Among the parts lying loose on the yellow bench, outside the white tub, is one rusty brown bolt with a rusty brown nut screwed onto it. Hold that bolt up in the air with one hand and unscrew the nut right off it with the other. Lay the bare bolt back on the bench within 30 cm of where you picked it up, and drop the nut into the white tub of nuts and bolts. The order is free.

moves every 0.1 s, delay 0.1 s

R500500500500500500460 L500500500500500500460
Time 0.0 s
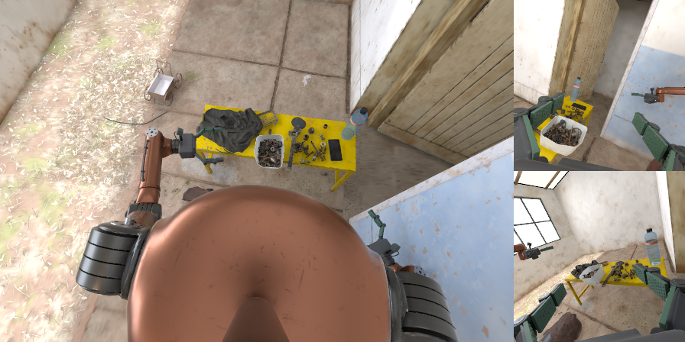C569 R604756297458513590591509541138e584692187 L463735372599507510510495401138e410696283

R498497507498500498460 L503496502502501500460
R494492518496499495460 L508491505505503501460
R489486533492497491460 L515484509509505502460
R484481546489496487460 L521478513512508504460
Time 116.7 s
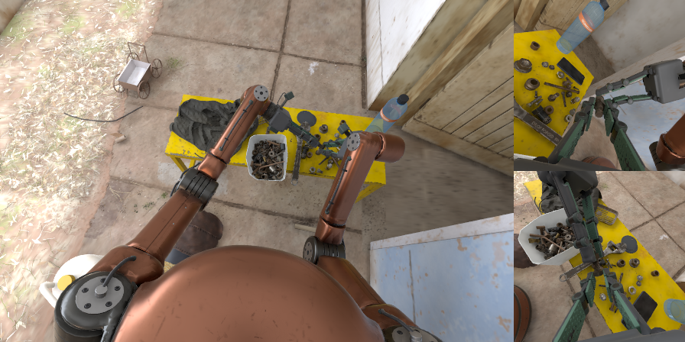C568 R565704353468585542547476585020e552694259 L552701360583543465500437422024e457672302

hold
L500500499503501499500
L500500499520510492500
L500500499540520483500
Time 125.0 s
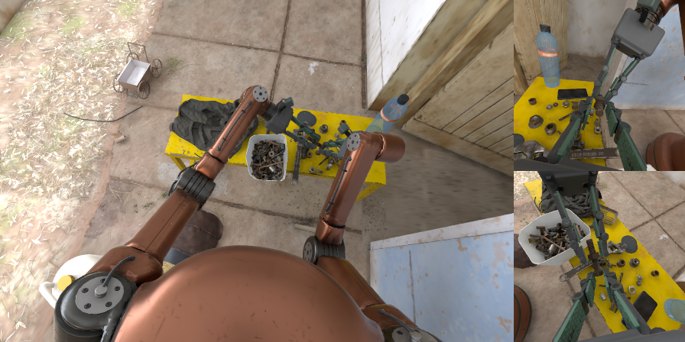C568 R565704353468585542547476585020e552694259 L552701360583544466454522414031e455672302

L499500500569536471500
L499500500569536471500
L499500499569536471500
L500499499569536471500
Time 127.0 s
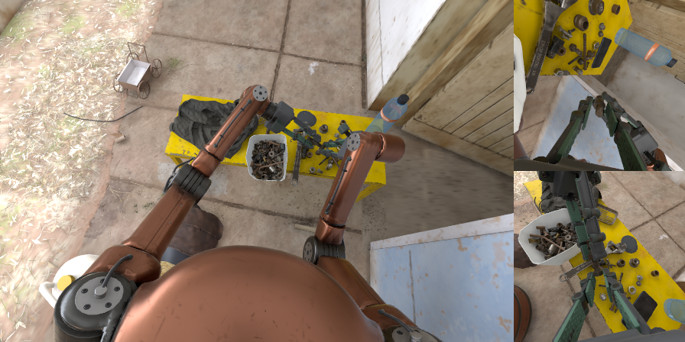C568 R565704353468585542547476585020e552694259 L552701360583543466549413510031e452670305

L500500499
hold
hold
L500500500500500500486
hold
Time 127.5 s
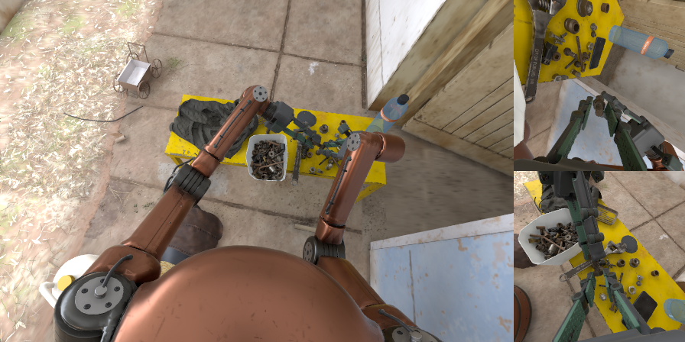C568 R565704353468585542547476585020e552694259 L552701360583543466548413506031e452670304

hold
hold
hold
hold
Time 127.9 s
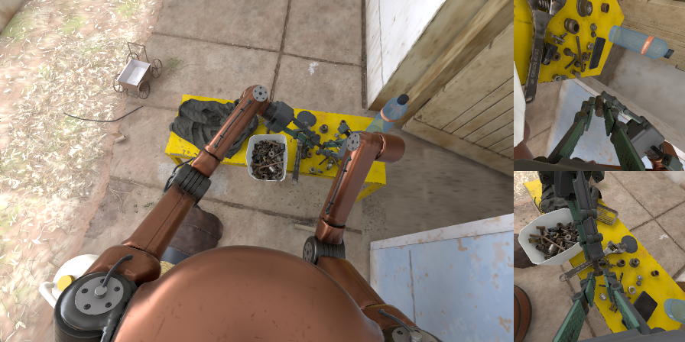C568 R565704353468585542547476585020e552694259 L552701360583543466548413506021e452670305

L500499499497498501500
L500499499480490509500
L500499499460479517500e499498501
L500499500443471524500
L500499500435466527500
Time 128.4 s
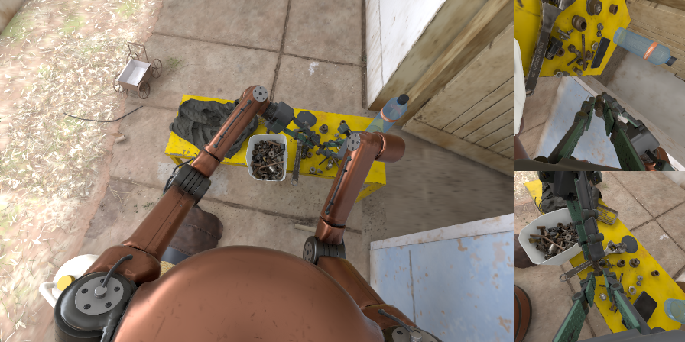C568 R565704353468585541547476585020e552694259 L552701360583543466554422531021e452670305

L500499500433465528500
L500500500432464529500
L500499500432464529500
L500499500431464529500
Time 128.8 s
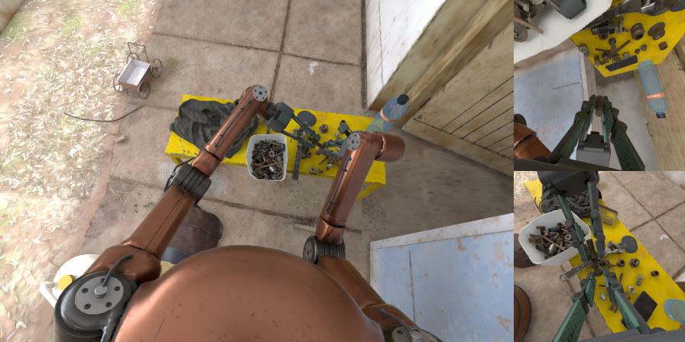C568 R565704353468585542547476585020e552694259 L552701360583543465546481587021e452670305

L500499500431464529500
L500499500431464529500
L500499500432464529500
L500499500432464529500
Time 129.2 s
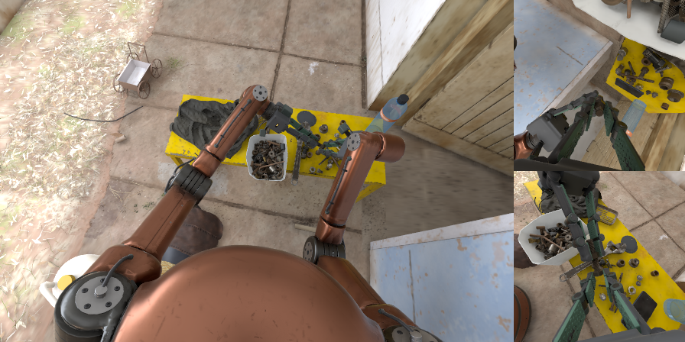C568 R565704353468585542547476585020e552694259 L552701360583543465506556583021e453670304

L500500500432464529500
L500500500431464529500
L500500500431464529500e499502499
L500499500431464529500
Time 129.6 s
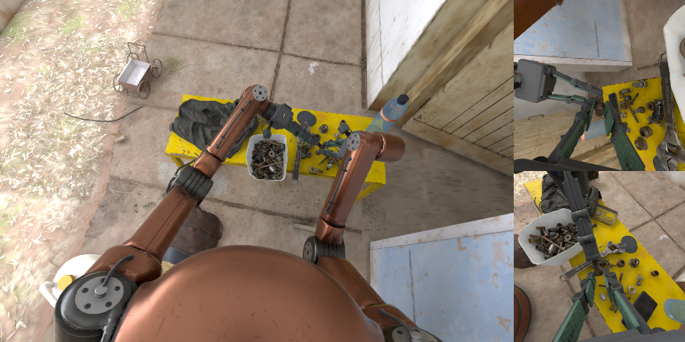C568 R565704353468585542547476585020e552694259 L552701360583543465462590520021e454671304

L500499500432464530500
L500499500432464530500
L500499500432464530500
L500500500431463529500
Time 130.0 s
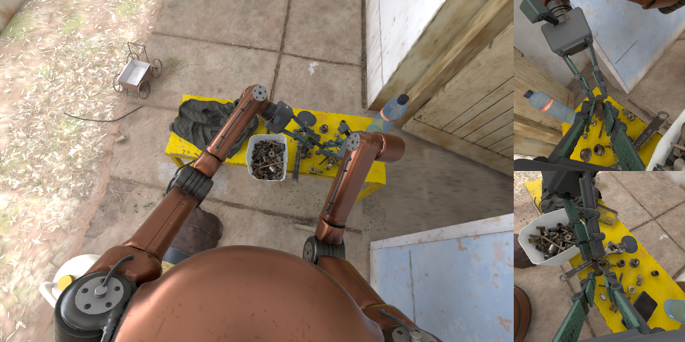C568 R565704353468585542547476585020e552694259 L552700360583543465445561443021e454671303

L500500500431463529500
L500500500431463529500
L500500500432464529500
L500500500435466528500
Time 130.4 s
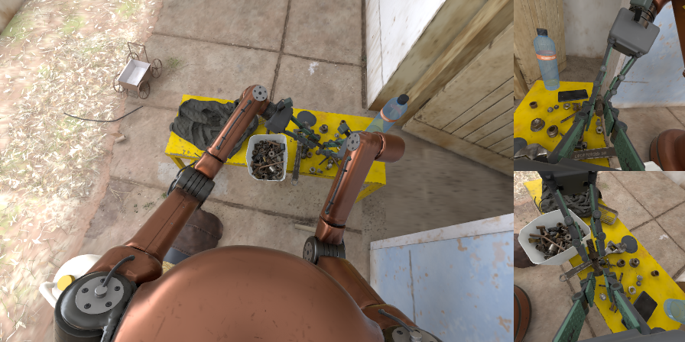C568 R565704353468585542547476585020e552694259 L552701360583543466468487406021e455672303

L500500500452474521500
L500500500471484513500
hold
hold
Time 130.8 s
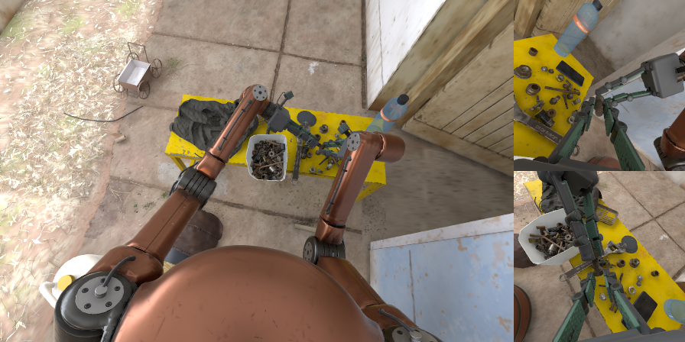C568 R565704353468585542547476585020e552694259 L552701360583543466499439421021e456672302

hold
hold
L500500500501500500510
hold
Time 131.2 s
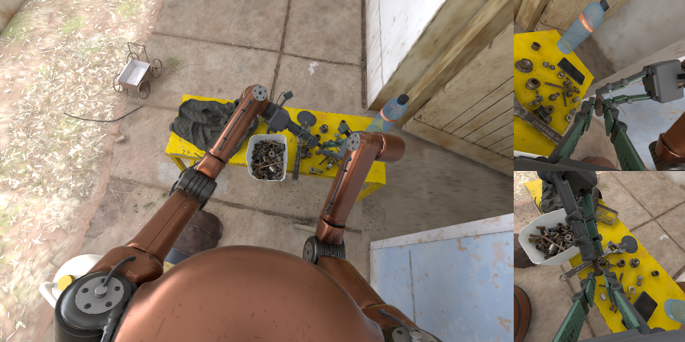C568 R565704353468585542547476585020e552694259 L552701360583543466500437422021e456672302

hold
hold
L500499499503502499500
L500499499520510492500
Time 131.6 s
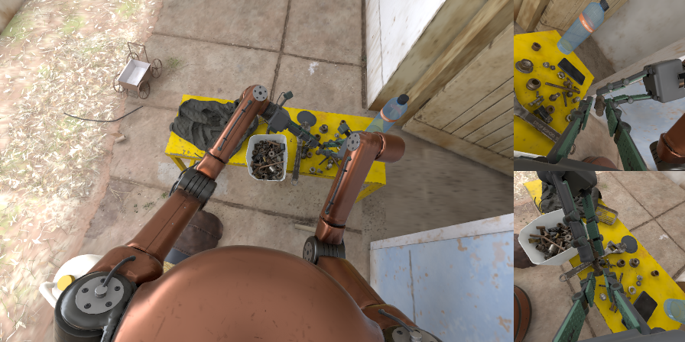C568 R565704353468585542547476585020e552694259 L552701360583544466500438422031e456672302

L500499499540521483500
L500499500556529476500
L500499500564534472500
L500499500567535471500
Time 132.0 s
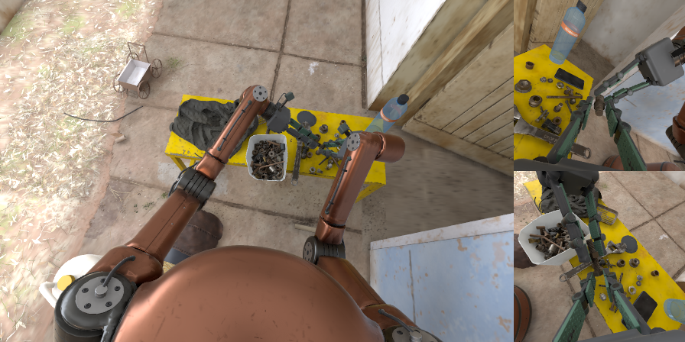C568 R565704353468585542547476585020e552694259 L552701360583544466475474407031e455672302

L500499500569536471500
L500500500569535471500
L499500500569536471500
L499500500569536471500
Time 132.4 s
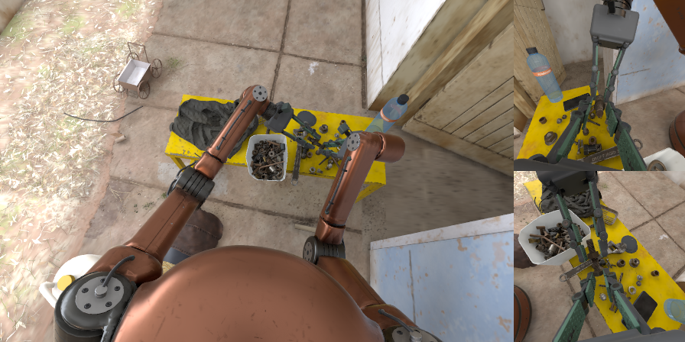C568 R565704353468585542547476585020e552694259 L552701360583543466447549431031e454672303

L499499500569536471500
L500499499569536471500
L500499499568536471500
L500500499568536471500
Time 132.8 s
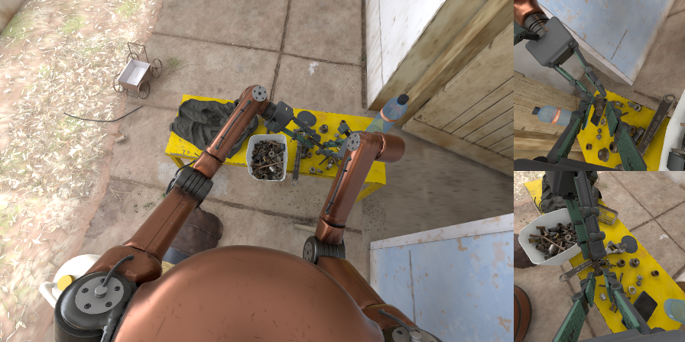C568 R565704353468585542547476585020e552694259 L552701360584543466456589505031e453671303

L500499500568536471500
L500499500569536471500
L500499500569536471500
L500500500569536471500
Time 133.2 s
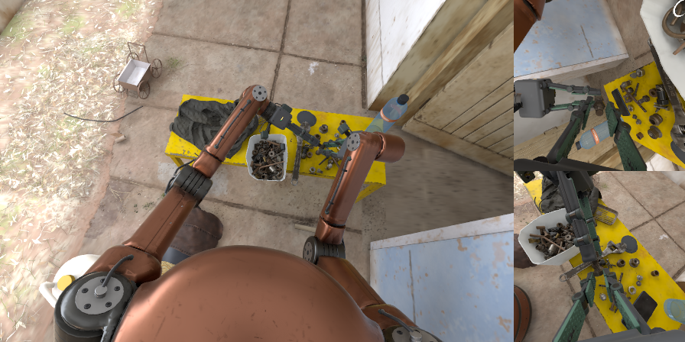C568 R565704353468585542547476585020e552694259 L552701360583543465496567575031e453671304

L500500500569536471500
L500500500569536471500
L500499500569536470500
L500499500569536470500
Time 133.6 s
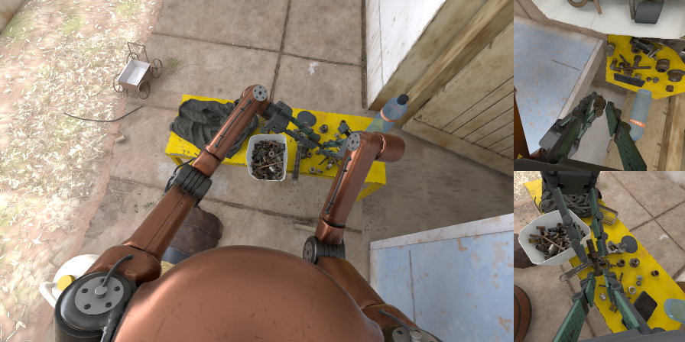C568 R565704353468585542547476585020e552694259 L552701360583543465540496591031e452670304

L500499500569536471500
L500499499569535471500
L500499499565534472500
L500500499548525479500
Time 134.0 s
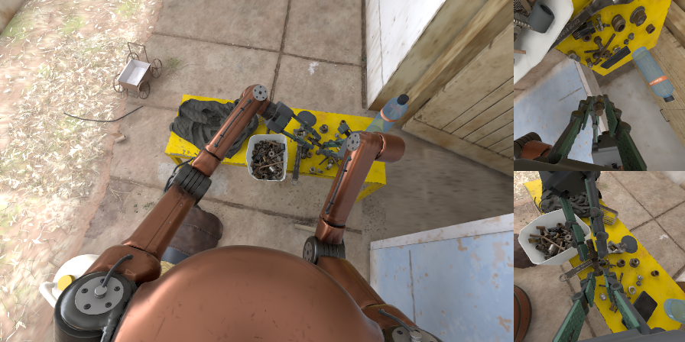C568 R565704353468585542547476585020e552694259 L552700360583544466555428543031e452670305

L500500500529515488500
hold
hold
hold
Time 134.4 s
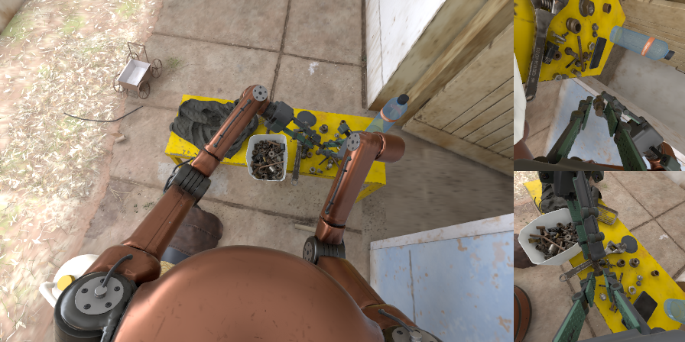C568 R565704353468585542547476585020e552694259 L552701360583544466548413506031e452670305

hold
L500500499500500500486
hold
hold
L500499500
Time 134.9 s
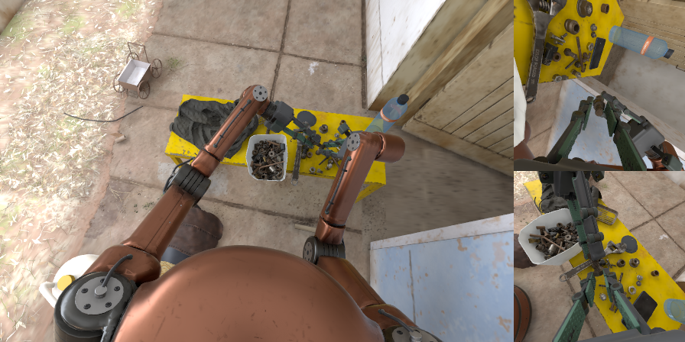C568 R565704353468585542547476585020e552694259 L552701360583544466548413506023e452670305

hold
hold
L500499500496498501500
L500499500480489508500
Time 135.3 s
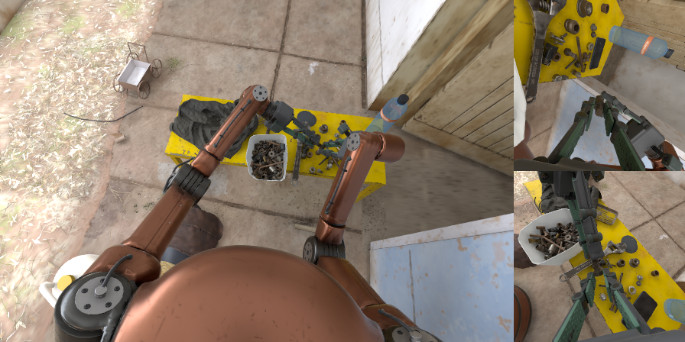C568 R565704353468585542547476585020e552694259 L552701360583544466548413506021e452670305

L500499500460479516500e498499501
L499499500444471524500
L499499500435466527500
L499499500432465529500
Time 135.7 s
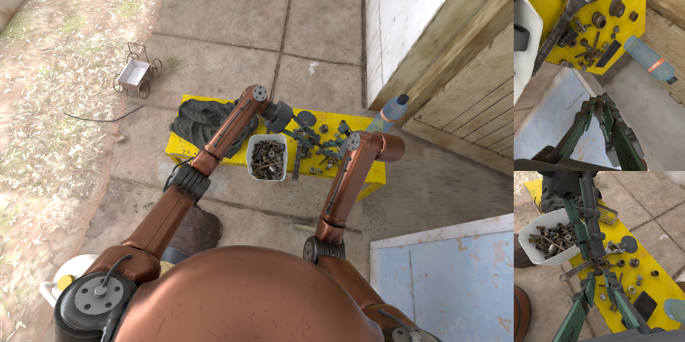C568 R565704353468585542547476585020e552694259 L552701360583543465555438556021e452670305

L500499500432464529500
L500499500432464529500
L500499500432464529500
L500499500431464529500
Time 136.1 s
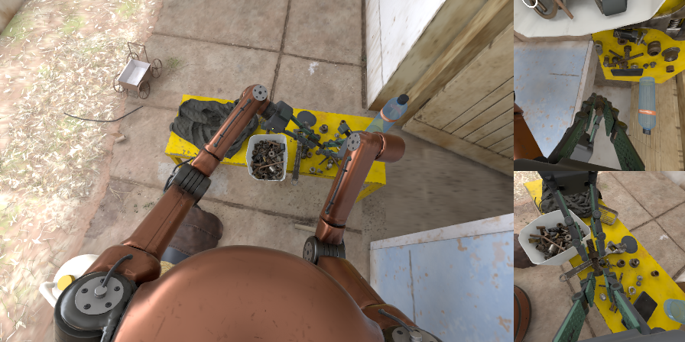C568 R565704353468585542547476585020e552694259 L552701360583543465534510594021e452670305

L500499500431464529500
L500499500431464529500
L500499500432464529500
L500500500432463529500
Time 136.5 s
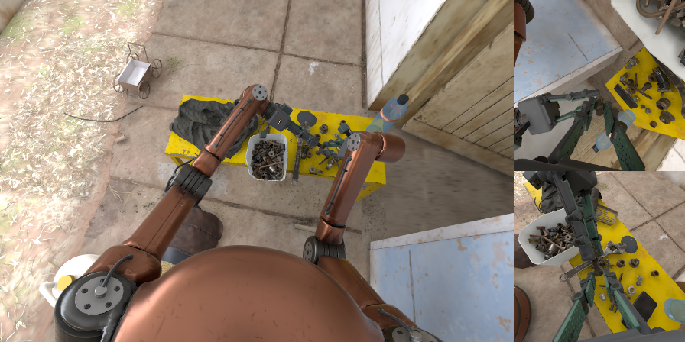C568 R565704353468585542547476585020e552694259 L552700360583543465488576564021e453670304

L499500500432463529500
L499500500431463529500
L499499500431464529500
L500499500431464529500
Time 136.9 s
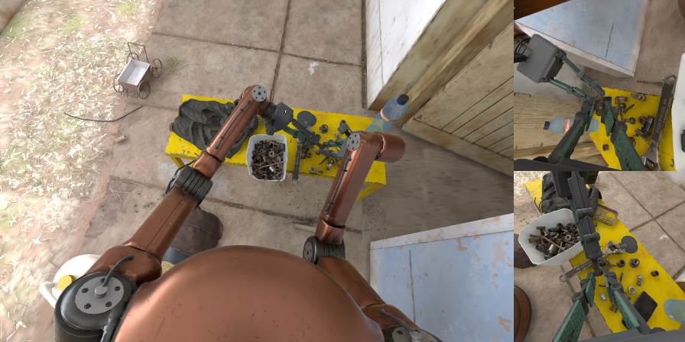C568 R565704353468585542547476585020e552694259 L551701360584543466451587489021e453671303

L500499500431464529500e501499500
L500499500431464529500
L500500500431464529500
L500500500432464529500
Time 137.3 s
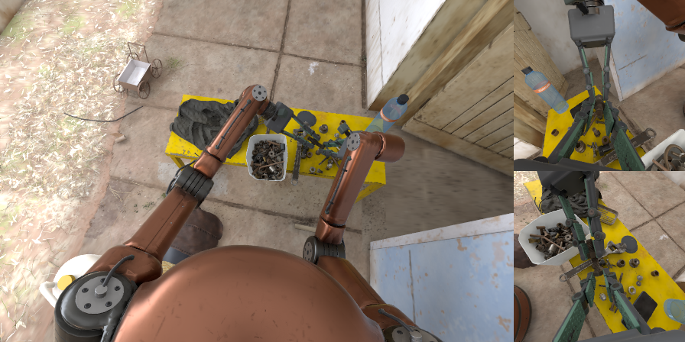C568 R565704353468585542547476585020e552694259 L551701360583543466449536422021e454671303

L500500500432464529500
L500499500432464529500
L500499500435465528500
L500500500451474521500
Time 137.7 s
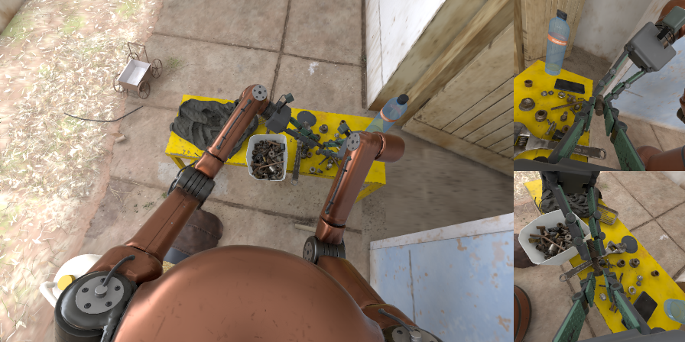C568 R565704353468585542547476585020e552694259 L551701360583543465483460410021e456671303

hold
hold
hold
L500499500499499501500
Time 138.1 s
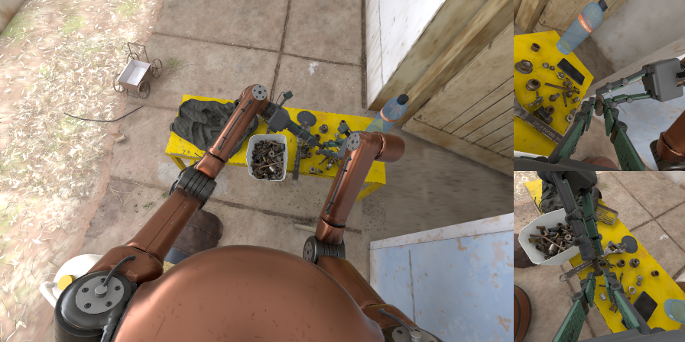C568 R565704353468585542547476585020e552694259 L551701360583543465500438422021e456672303

hold
hold
hold
L500500500500500500510
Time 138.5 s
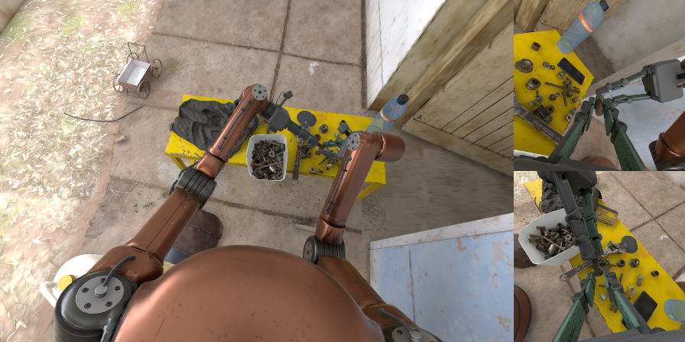C568 R565704353468585542547476585020e552694259 L551701360583543465500437422021e456671303

hold
hold
hold
L500499499504501499500
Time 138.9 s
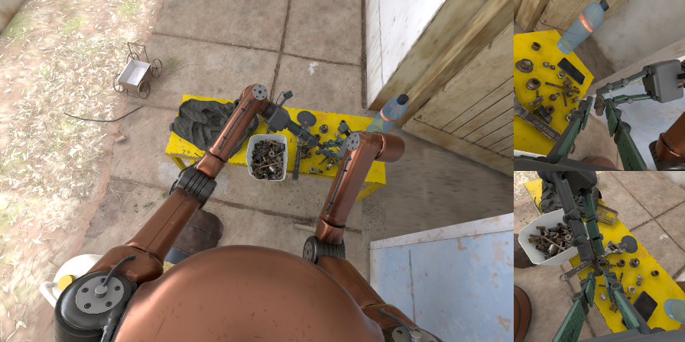C568 R565704353468585542547476585020e552694259 L551701360583543465500437422031e456671303

L500499499521510492500
L499500499540520483500
L499499500557529476500
L500500500564534472500
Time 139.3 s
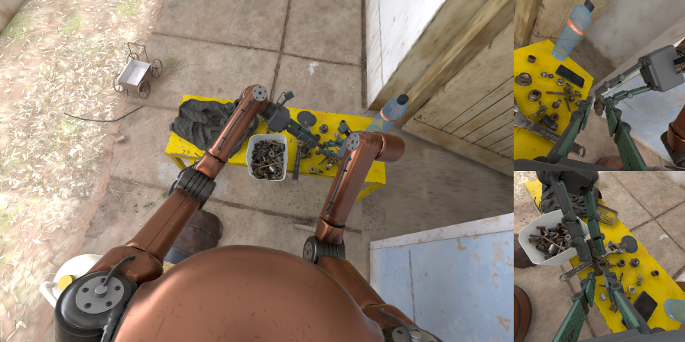C568 R565704353468585542547476585020e552694259 L551701360583544466481465408031e455672303

L500499500567535471500
L500499500568536471500
L499499500569536471500
L499499500569536471500
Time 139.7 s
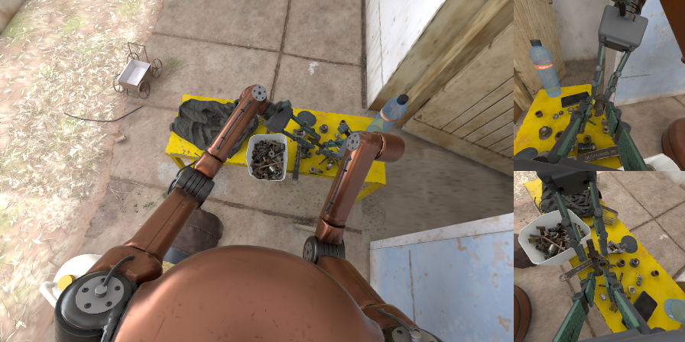C568 R565704353468585542547476585020e552694259 L551701360584543466448540424031e454671303

L500499500569536471500
L500500500569536471500
L500500500569536471500
L500500499569536471500
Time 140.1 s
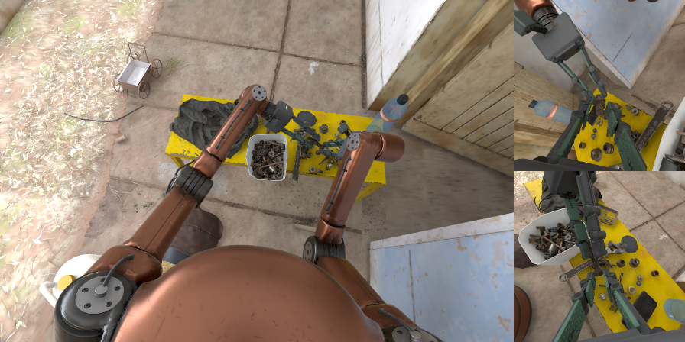C568 R565704353468585542547476585020e552694259 L551701360583543466452588494031e453671304

L500499499569536471500
L500499499569536471500
L500499500568536471500
L500500500568536471500
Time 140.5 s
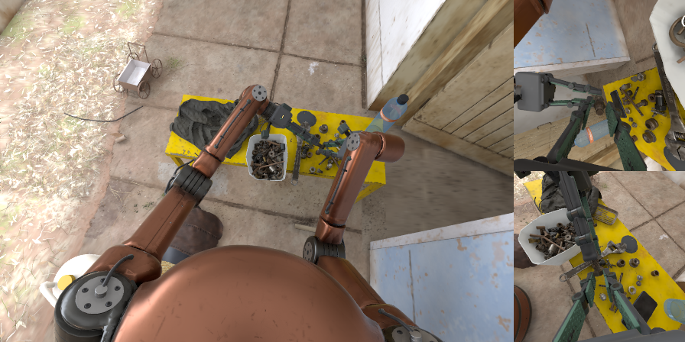C568 R565704353468585542547476585020e552694259 L551701360583543466490572568031e453671304

L500500500568536471500
L500500500569536471500
L500499500569536470500
L500499500569536470500
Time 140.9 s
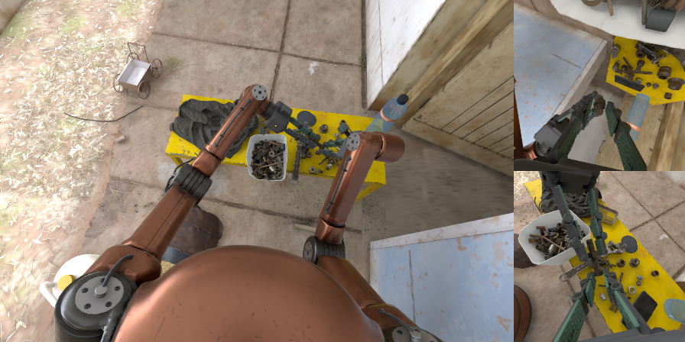C568 R565704353468585542547476585020e552694259 L551701360583543465536506593031e453670305

L500499500569536471500
L500500500569535471500
L500499499569535471500
L500500499565534472500
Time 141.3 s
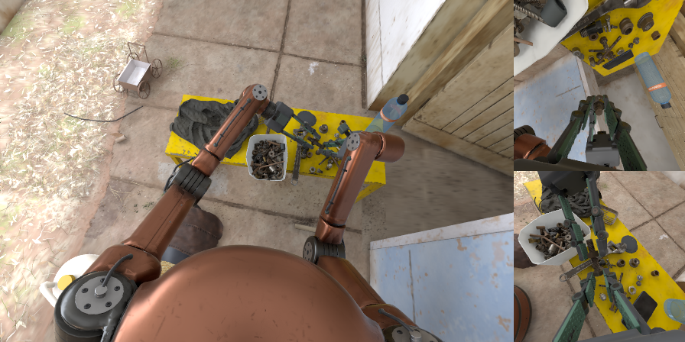C568 R565704353468585542547476585020e552694259 L551701360583544466556435552031e452670305

L500499499549525479500
hold
hold
L500500500504502498500
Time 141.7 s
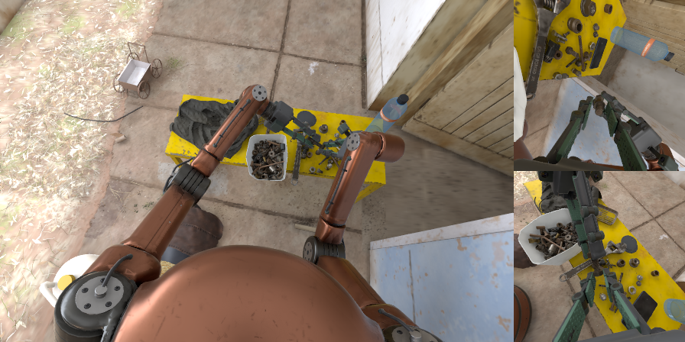C568 R565704353468585542547476585020e552694259 L551701360583543466548413507031e452670305

hold
hold
hold
L500499500500500500486
hold
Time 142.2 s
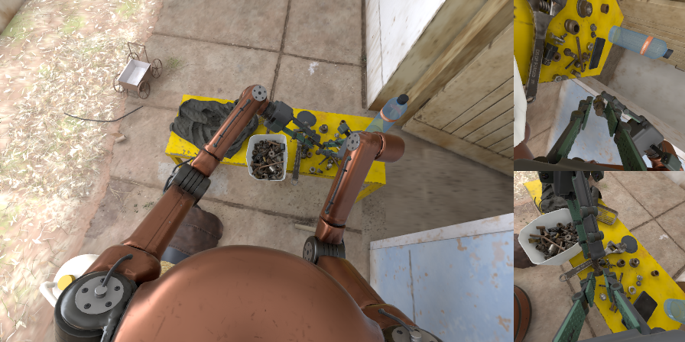C568 R565704353468585542547476585020e552694259 L551701360583543466548412506031e452670305

hold
hold
hold
hold
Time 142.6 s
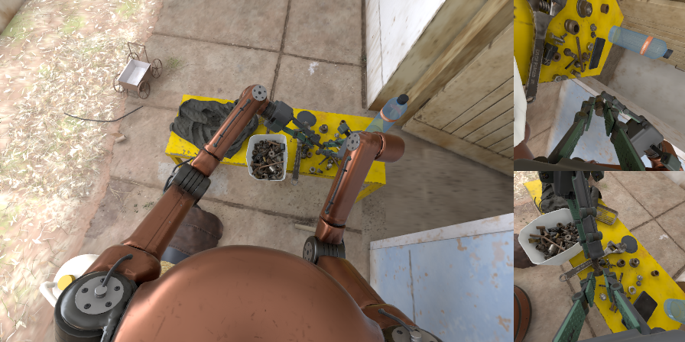C568 R565704353468585542547476585020e552694259 L551701360583543466548412506021e452670305

L500499499497498502500
L499499499480490509500
L499499499460479517500e498500501
L499499500443471524500
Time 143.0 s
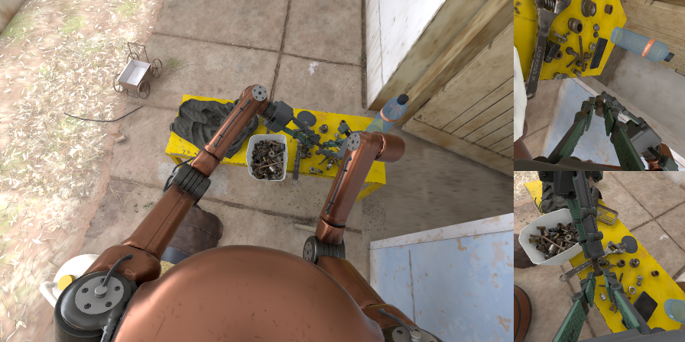C568 R565704353468585542547476585020e552694259 L551701360583544466552418523021e452670305

L500499500435466527500
L500499500433465528500
L500499500432464529500
L500499500432464529500
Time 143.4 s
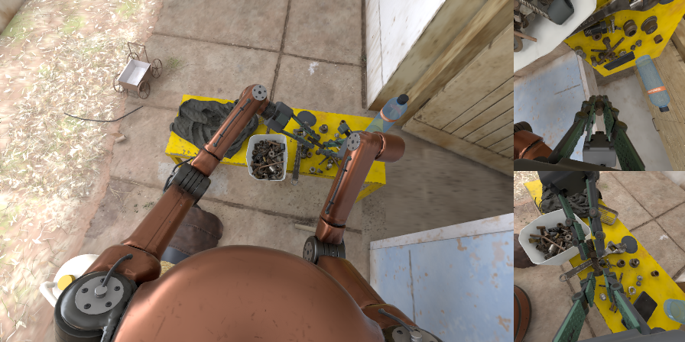C568 R565704353468585542547476585020e552694259 L551701360583543465549472582021e452670305

L500499500431464529500
L500499500431464529500
L500499500431464529500
L500499500431464529500
